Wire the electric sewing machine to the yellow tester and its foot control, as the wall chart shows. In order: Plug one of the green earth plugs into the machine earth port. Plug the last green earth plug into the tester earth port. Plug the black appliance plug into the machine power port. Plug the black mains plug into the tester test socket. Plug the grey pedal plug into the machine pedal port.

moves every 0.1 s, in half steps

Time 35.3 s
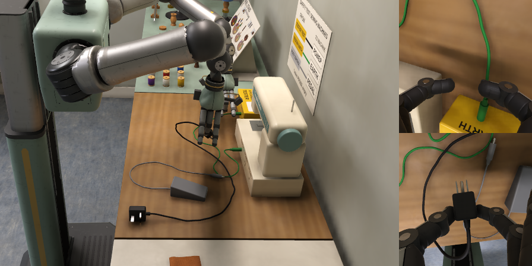C533 R516704571489599493504494400018t500481643i523584643m500517646r477586642e506604508 L532725632503594466490534594026t500523629i523404634m500480630r477404635e473630701

L414506402549472512500t500498500i500493494r500496496e568478429
L423510422538478507500r500494495e563486425
L438512448526484504500i500497498
L456514473514492503500
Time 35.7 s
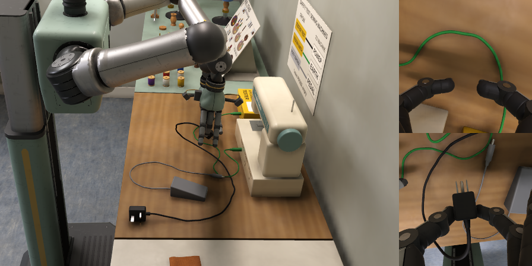C533 R516705570489599494504494400018t500481643i523584643m500517646r477586642e506605508 L517728618502600492475509596024t500522629i523397629m500480631r477400631e485627687

L474512490r500497497
L487508499
hold
Lr500497497
hold
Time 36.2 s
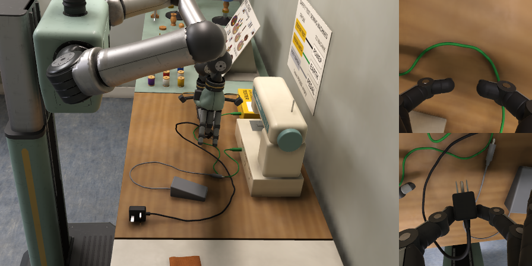C533 R516705570489599493504494400018t500481643i523584643m500517646r477586642e506605508 L515730618502600492474508596024t500522629i523397629m500480631r477400632e486628685

L499500498t500499500m500502500r500497497
L499510498t500495500m500505500
L498522501
L498530501m500505500
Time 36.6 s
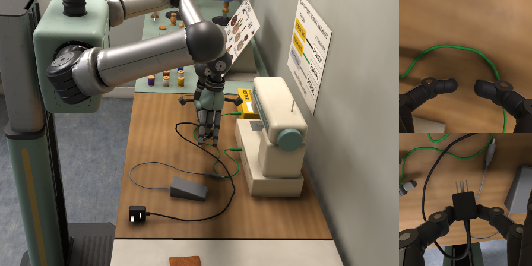C533 R516705570489599493504494400018t500481643i523584643m500517646r477586642e506605508 L515733618502600492475508596016t500518629i523397629m500484631r477401632e487630685

L500534500t500497500m500505500
L497530499t500497500m500505500
L496522500t500497500m500505500
L492512501t500496500m500503500
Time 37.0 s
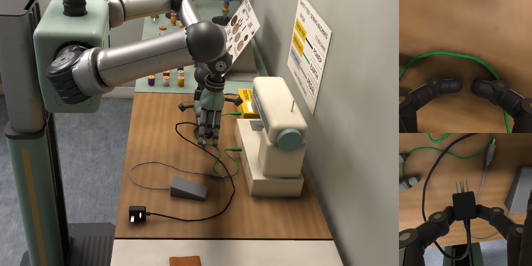C533 R516705570489599493504494400018t500481643i523584643m500517646r477586642e506605508 L515739618502600492474508596008t500515629i523397629m500490631r477401632e487634684

L486504504t500496500
L476502506500502500500t500501500
L466502508500504500500t500497498i500501501m500509495r500498498
L455502511500504500500t500492495i500504504m500518489r500501501e486498519
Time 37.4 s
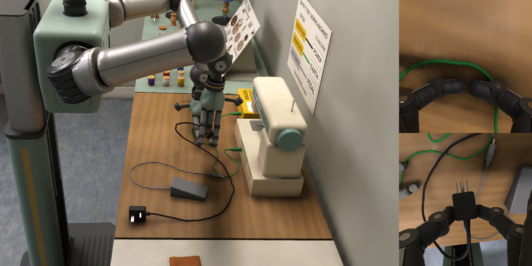C533 R516705570489599493504494400018t500481643i523584643m500517646r477586642e506605508 L510740620502600492477508597000t500512627i523398630m500494629r477401633e486634686

Re501496506 L445500513500504500500t500487492i500507506m500522484r500504503e484496522
L437500516498506501500t500501503i500499499m500494504r500496496e479498527
L433500516498508501500m500493504e476502530
L431500517501508502500t500502504
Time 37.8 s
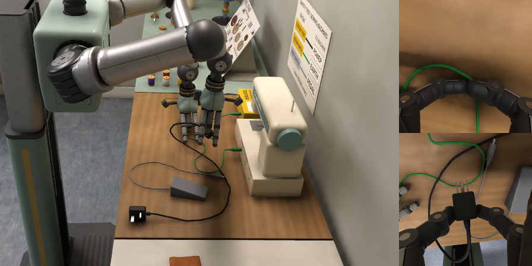C533 R516705570489599493504494400018t500481643i523585643m500517646r477586642e506604508 L498739623502600492481509598000t500509627i523399631m500493630r477400631e481633692

L427502518501506502500t500503504
L431502517501506502500t500503504
L439500515500506500500
L449502513500506500500
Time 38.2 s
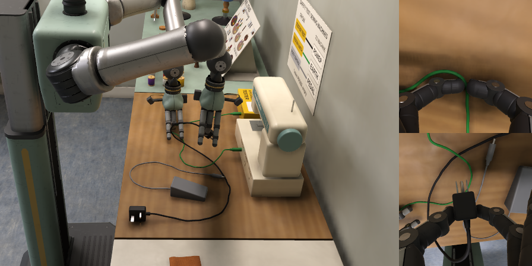C533 R516704570489599494504494400018t500481643i523585643m500517646r477586642e506604508 L485739627502600492486508599002t500510629i523398629m500491630r477398629e476635698

L456502510m500499500
L468502507501504502500t500503502
L477502503
L486502502m500499501
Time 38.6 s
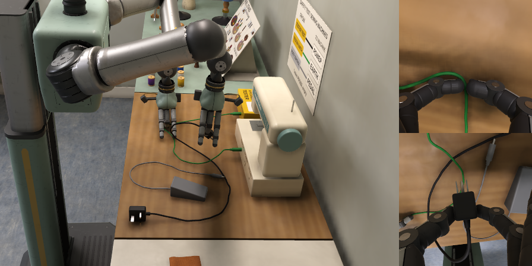C533 R516705570489599493504494400018t500481643i523585643m500517646r477586642e506604508 L480739629501600492488508599002t500510629i523398629m500491630r477398629e474636700

hold
Lt500503503
Rt500539474m500445453 Lt500504503m500499501
L496500500t500506503m500497501
R501502497498500496500 L500500500t500510503m500492501
R502506495499500492500 L504498500t500515502m500488500
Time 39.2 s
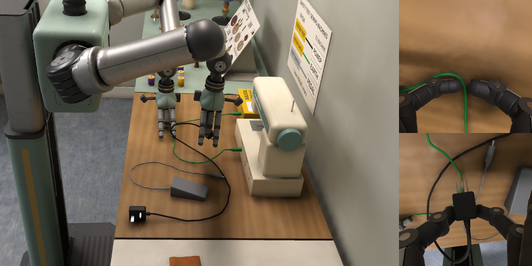C533 R517705570491599493504493400018t500481643i523585643m500517646r477586642e506604508 L480739629501600492488508599009t500514629i523398629m500487631r477398629e474636700

R506510493501500487500 Lt500519501m500484499
R511514491503500481500 Lt500522500m500482499
R514522487503500477500 Lt500523499m500482498
R518526486503500472500 Lt500523500m500482499
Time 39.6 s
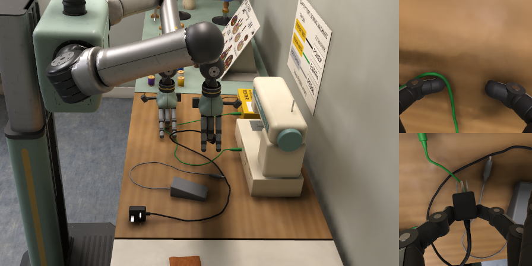C533 R520709568506600494503494400018t500481643i523585643m500517646r477586642e506605506 L480739629501600492488508599049t500534628i523398629m500467629r477398629e474635700

R520528485503500466500 L499496498t500520501m500485500
R521532484502500464500 L500490500m500490501
R523534483503500462500 L502482499t500507502m500496502e497482503
R525536483503500462500 L501472497t500493502m500500502
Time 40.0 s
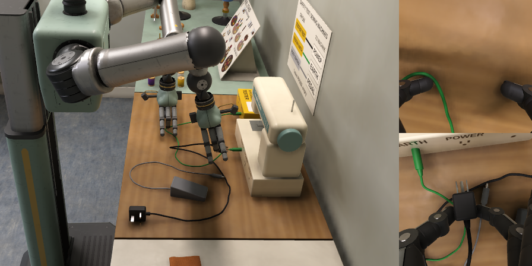C533 R526717565533594496501496400018t500481643i523585643m500517646r477586642e507607506 L481736629501600492488508599076t500549630i523398629m500456631r477398629e473634701

R526538484503500466500 L503462497t500487501m500503502
R529542485503498471500 L506456498t500486500m500505501
R526540489503498477500 L508452499m500507501
R521534493502500484500 L506454498m500507501
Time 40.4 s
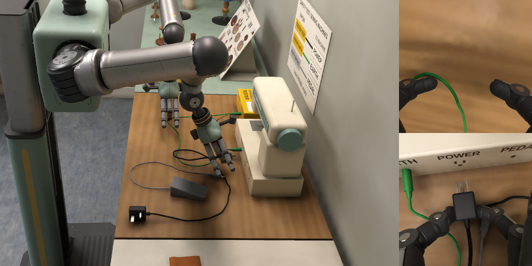C533 R532726562550586498501497400018t500481643i523585643m500517646r477586642e509614508 L482727629501600492488508599057t500536631i523398629m500462632r477398629e472628701

R516526497500500491500 L504460498m500507500
R513520499 L504468498m500505500
R508514499 L503478497m500504500
R504508500 L499488498
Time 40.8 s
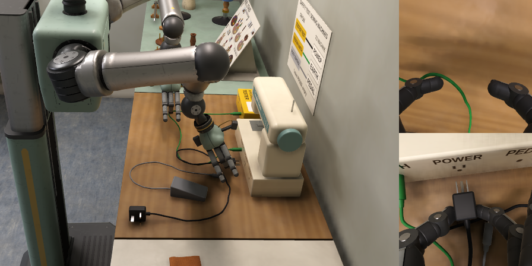C533 R535730562552585498501497400018t500481643i523585643m500517646r477586642e511618510 L483721629501600492488508599049t500535630i523398629m500468632r477398629e471624702

R502502499 L499494498m500501500
Lm500499499
hold
L497498499
Lm500499500
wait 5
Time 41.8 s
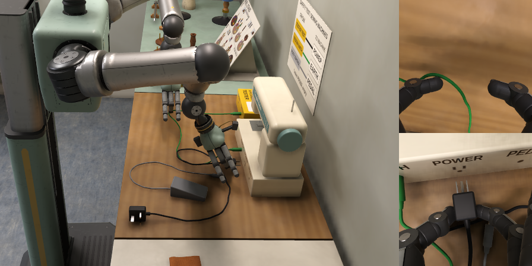C533 R535730562552585498501497400018t500481643i523585643m500517646r477586642e511619509 L483721629501600492488508599050t500535630i523398629m500467632r477398629e471623702

R506498499500502500500
R516498502
R520500502503502501500e499498498
R520498500e498498496
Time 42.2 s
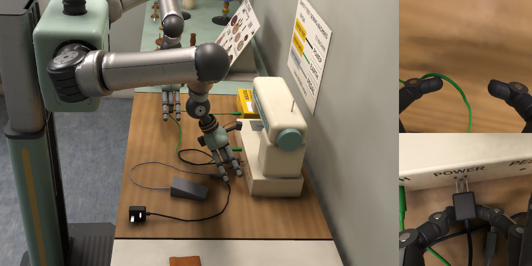C533 R539730563552585498500498400018t500481643i523585643m500517646r477586642e511619509 L483721629501600492488508599050t500535630i523398629m500467632r477398629e471623702

R520498500500500500500 Le498494501
R522498499
R524498500
R528496499
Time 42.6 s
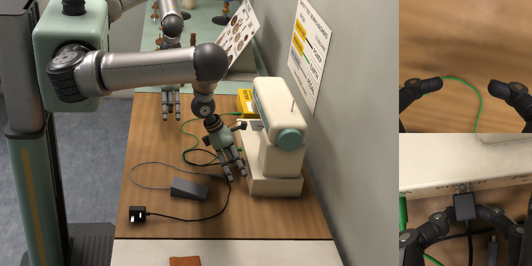C533 R542730563551586498500497400018t500482643i523585643m500518646r477586642e510618509 L483721629501600492488508599050t500535630i523398629m500467632r477398629e471623701

R530494498 L500500500498500501500
R534492498
R536492498 L502500499
R532492499
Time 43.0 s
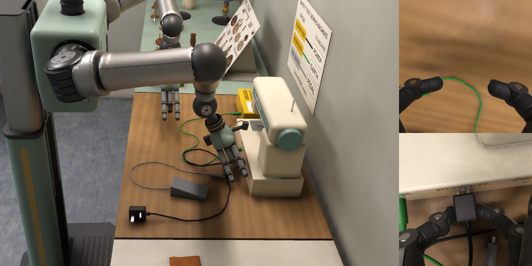C533 R543730563550587498501497400018t500482643i523585642m500518646r477586642e510619508 L482721629501600491488509599050t500535630i523398629m500467632r477398629e470623702

R521494498
R508498499
R504498498
R504498498
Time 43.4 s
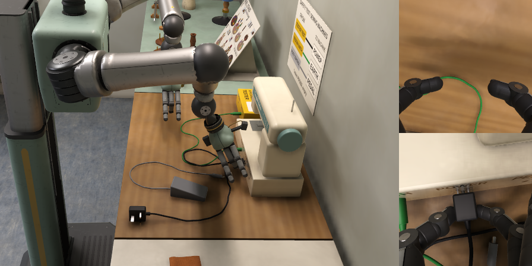C533 R542730563551586498500497400018t500482643i523585642m500518646r477586642e511619509 L483721629500600491488509599050t500535630i523398629m500467632r477398629e470623702

R504498498
hold
hold
R513498499
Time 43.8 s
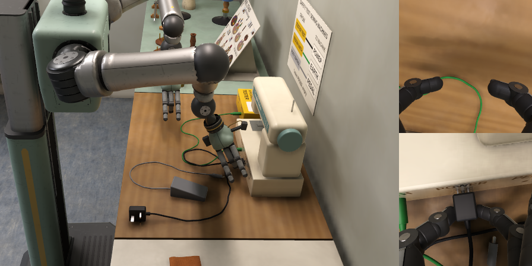C533 R542730563552586498500497400018t500482643i523585642m500518646r477586642e511619509 L483721629501600491488509599050t500535630i523398629m500467632r477398629e470623702

R519496498
R525494498
R532492497
R539490499
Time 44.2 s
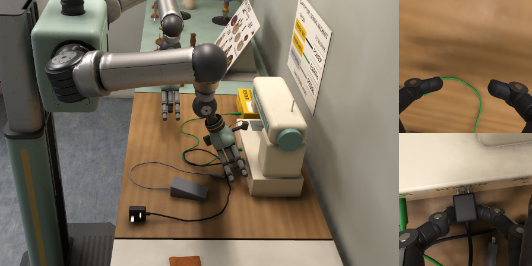C533 R543730563550586498501497400018t500482643i523585642m500518646r477586642e510619508 L483721629501600491488509599050t500535630i523398629m500467632r477398629e470623702

R543490499
R542490497
R538490497
R516494497
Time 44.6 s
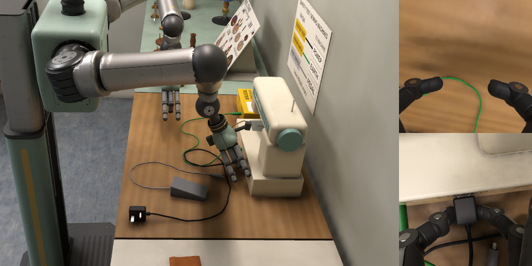C533 R545730563550586498501497400018t500482643i523586642m500518646r477586642e510619508 L483721629501600491488509599050t500535630i523398629m500467632r477398629e470623702

R497496497
R490498498
R488498498
R488498498
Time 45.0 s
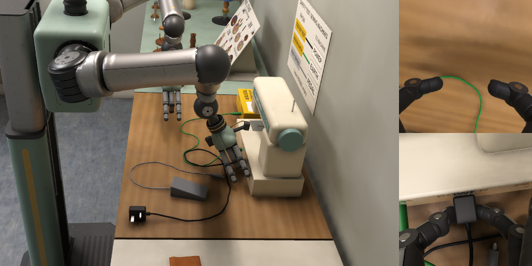C533 R545730563552585498500497400018t500482643i523586642m500518646r477586642e511619508 L484721629500600491488509599050t500535630i523398629m500467632r477398629e470623702

hold
hold
hold
hold
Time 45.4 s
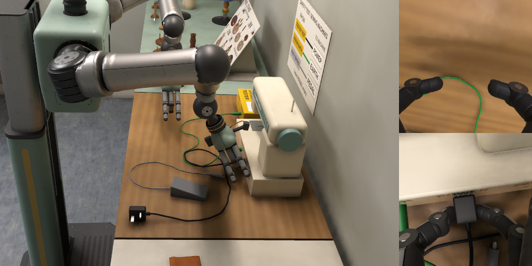C533 R544730563552585498500497400018t500482643i523586642m500518646r477586642e511619508 L483721629501600491488509599050t500535630i523398629m500467632r477398629e470623702

hold
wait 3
Lt500501502m500498502
Lt500510510m500490509
Lt500525516m500475515
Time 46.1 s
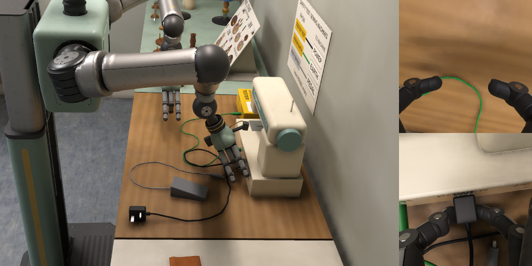C533 R544730563552585498500497400018t500482643i523586642m500518646r477586642e510619508 L483721629501600491488509599055t500537633i523398629m500464635r477398629e470623702

Lt500532514m500468513
Lt500529507m500471506
Lt500521500m500482501
Lm500492499
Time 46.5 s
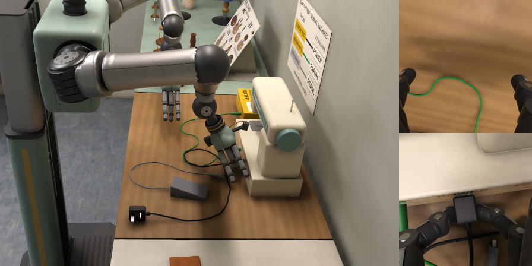C533 R544730563552585498500497400018t500482643i523586642m500518646r477586642e510619508 L483721629501600491488509599125t500571646i523398629m500428647r477398629e470623702

hold
hold
R500498500t500522490i500502499m500465482 L499498487500496500500t500497500m500504500
R502498499t500499500i500501500m500499500 L501498473498492501500t500493500m500507500
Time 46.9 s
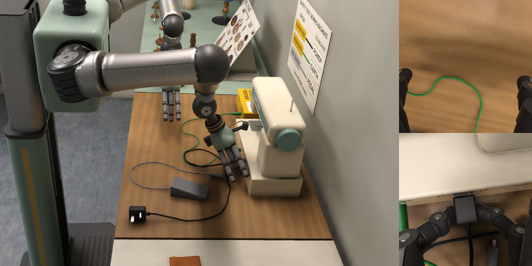C533 R544730563552585497500497400019t500482643i523586642m500518646r477586642e511619508 L483721628501600491487509599126t500575645i523398629m500427647r477398629e471623701

Rm500499500 L504496455495488504500t500490500m500510500
Ri500499500m500499500 L507496436492482506500t500490499m500510499e539496464
R497492499t500500499m500499500 L507496416488474507500t500491499m500510500e546500450
R488484498t500499500i500502499m500500499r500501499 L503494401486470508500t500492499m500510500e550506444
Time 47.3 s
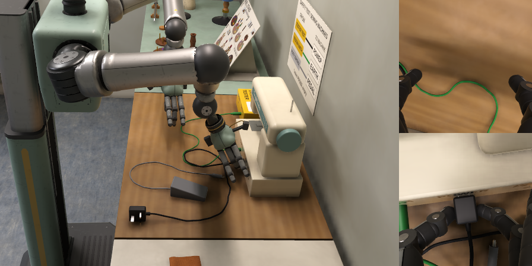C533 R544730563552585498500497400024t500479643i523583644m500520647r477586642e510619508 L484721615498599486473513595106t500563645i523398629m500440647r477398629e479623693

R473468494504504500500t500495500i500505497m500504499r500502499 L499494392486468508500t500493500m500511500
R464458483510512502500t500489501i500513492m500510499r500509494 L495492389485466506500t500494500m500510500
R471466458520534506500t500485501i500509494m500513499r500510493 L493492388483464507500t500493500m500505500
R485480435531556511500t500485501i500512491m500513500r500510492e479492416 L490494387483464507500t500493500m500503500e541520434
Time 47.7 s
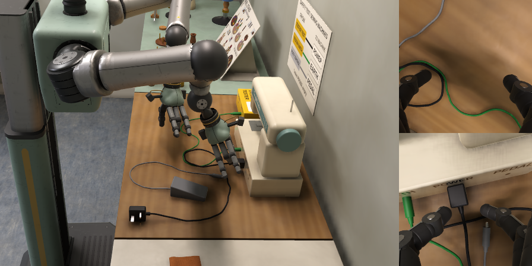C533 R538723559550587498487506401039t500471644i523590640m500528646r477593637e508614501 L484719591496597474449520583088t500556645i523398629m500451647r477398629e490626679

R493488423536564513500t500486501i500508494m500511500r500508493e472502399 L490496387483464507500t500497500m500507500e538520431
R494490420537568515500t500489501m500509501r500507494e465508393 L488496386482464510500t500484501i500503503m500532496r500503503e532528432
R492492421534568514500t500494500e460512402 L486496388482464510500t500501500i500500499m500501500r500499500e530534433
R491494423532568514500i500504496m500503500 L485496391482466510500t500499499i500500499m500493500e524538431
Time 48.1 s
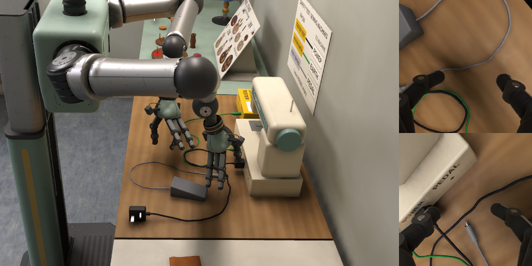C533 R537721542540592500440526424064t500458645i523597634m500540647r477599632e501615479 L481718566498593462427524564061t500547646i523399631m500469646r477398630e498632663

R493496423531570515500t500499500i500504496 L483498390481466512500t500498499m500488501e521538428
R494498426526570515500r500502498 L482500392481466512500t500499499i500498499m500492500e516542432
R495500437521562513500 L484500407481470512500i500500501e508542442
R494502446518552512500 L484502422485474511500t500501500i500500501e507536451
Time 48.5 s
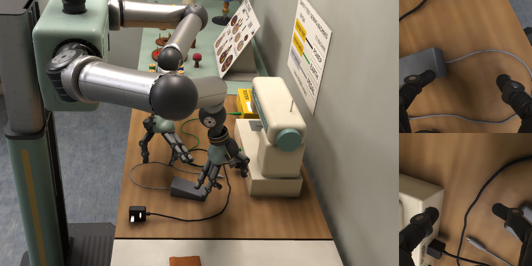C533 R536721525530595501409529470066t500457645i523596634m500541647r477601631e491618463 L478718542500587450411523540077t500548645i523397628m500454647r477398630e501640647

R496502450516548511500r500502498 L482502429485476511500e497576458
R497502449513550510500r500503497 L481500425486476513500e481640462
R494506446514554512500 L478506424487476514500i500499499e461672456
R492508442514558513500 L478506420485476515500e446654445
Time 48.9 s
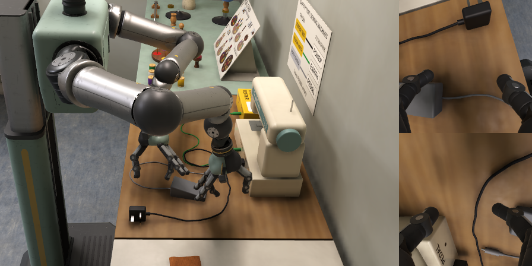C533 R535722514523597502403522509066t500457645i523596634m500541646r477601631e483622454 L474718525501581442404516521079t500549645i523399630m500453647r477399630e498665637

R495510433515564515500 L474506409483472516500e440626437
R494512431513566514500 L474506409483472516500e445592439
R493510438510560513500 L477504421485476515500e449572448
R495506452507548512500 L482502438488482512500e450562461
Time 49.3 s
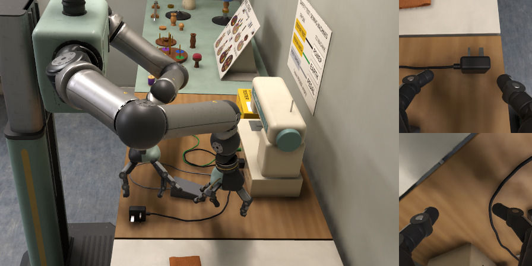C533 R534725499513599504417509555066t500457645i523596634m500541646r477601631e475626448 L470719506503574433400504501079t500549645i523399630m500453647r477399630e486687624

R498502470503532507500 L487500460491488508500e458546474
R498500486502518504500 L491500480493494505500e475528487
Le489512494
L497498499
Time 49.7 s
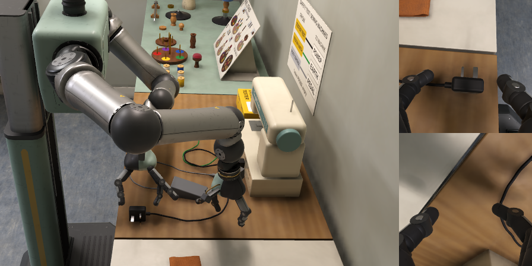C533 R533726494510599504427504568066t500457645i523596634m500541646r477601631e474627446 L469720500503571430400499494079t500549645i523399630m500453647r477399630e479694620

hold
R498498501
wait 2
R497498503 L498500505
hold
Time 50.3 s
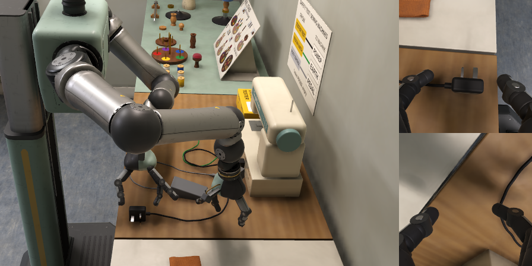C533 R533726494510599504427504568066t500457645i523596634m500541646r477601631e474627446 L469720500504571430400499494079t500549645i523399630m500453647r477399630e479694620

hold
hold
Rt500499500i500504497m500501500
Rt500493502m500508502
Rt500482503m500519502
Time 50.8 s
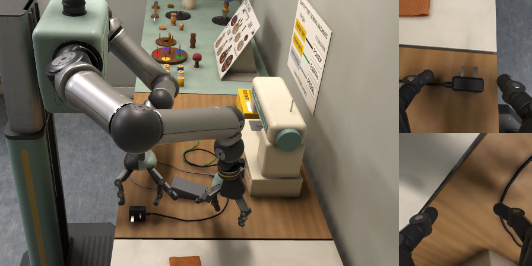C533 R533726494510599504427504568073t500454646i523599633m500545648r477601631e474627447 L469720500503571430400499495079t500549645i523399630m500453647r477399630e479694620

Rt500473501i500504496m500528501
Rt500476499i500504497m500526498
Rt500484498
Rt500490498m500507498
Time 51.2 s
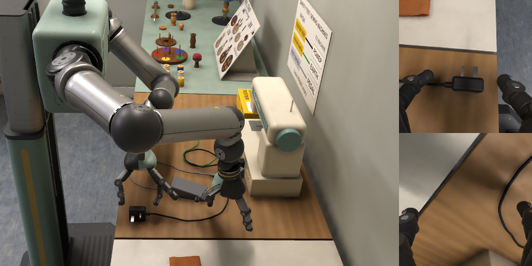C533 R533726494510599504427504568126t500429646i523601630m500573647r477601631e474627447 L469720500503571430400499495079t500549645i523399630m500453647r477399630e479694620

hold
hold
L494504502t500497500m500503500e492510501
L491512504t500495500m500505500e482520503
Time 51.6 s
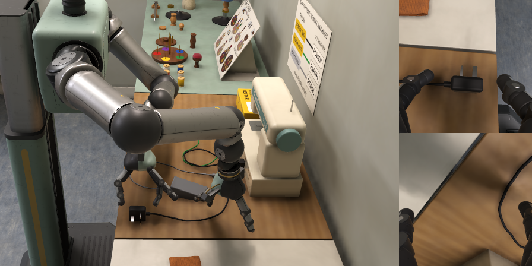C533 R533726494510599504427504568126t500425645i523602629m500574647r477601631e474627447 L468721500503571430400499495077t500548645i523399630m500454647r477399630e479695620

L489518505e478524505
L489520505499500498500m500505500e477524508
R499498503 L493524503t500498500m500505500e482520510
L497524503m500505500
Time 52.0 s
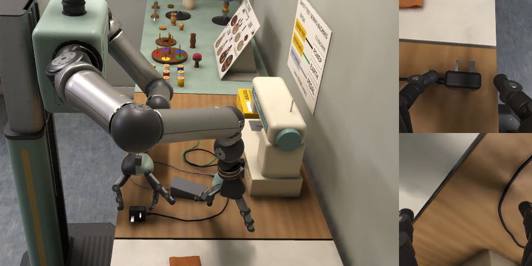C533 R533726495510599504427505568126t500424645i523603629m500574647r477601631e474627447 L467726500504571430400500495067t500545645i523399630m500460647r477399630e474700622

L499520503t500496500m500505500
L499512503t500495500m500505500
L498506501m500505500
Lt500495500m500505500
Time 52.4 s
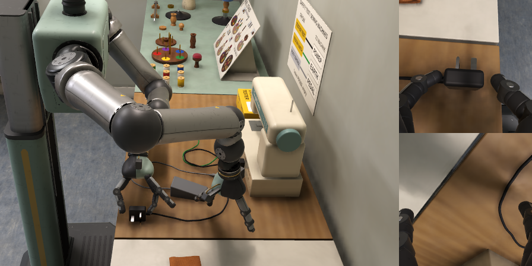C533 R533726495510599504427504568126t500424645i523603629m500574647r477601631e474627447 L467728500504571429400500494060t500541645i523399630m500463647r477399630e473701624

Lt500495500m500505500
Lt500495500m500505500
Lt500495500m500505500
Lt500495500m500505500
